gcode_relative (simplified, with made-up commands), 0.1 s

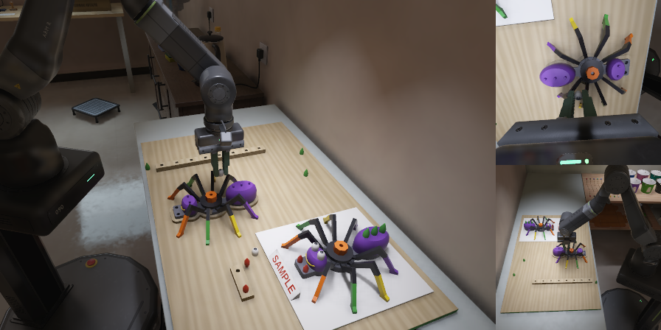R 524 103 907, 1 0 -100, -86 -50 -1, 14. Base. Camera 708 -548 1399, -14 81 -57, 98 19 2

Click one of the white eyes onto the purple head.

G91 G1 X-12.6 Y-19.2 Z-1.3 A0.0 B0.0 C0.0 S0.0
